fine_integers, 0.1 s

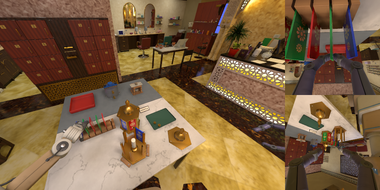R 222 -543 378, 38 72 -57, -88 47 0, 50, tips 0 -34 146, 0 33 146. L 583 359 160, 76 24 -60, -30 95 0, 0, tips 0 7 145, 0 -8 146. Base. Camera 99 -15 766, 77 -12 -63, -15 -99 0
22167,-54270,37798,-11610,19240,6038,4997,0,-3367,14561,0,3290,14627,58292,35922,16001,-3404,21965,1647,0,0,725,14519,0,-770,14608,0,0,0

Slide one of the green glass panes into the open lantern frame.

22135,-54279,37798,-11612,19240,6034,4998,0,-3324,14530,0,3392,14545,58227,35948,17692,-3408,21957,1653,0,0,-1482,13158,0,2633,12300,2,-7,-6
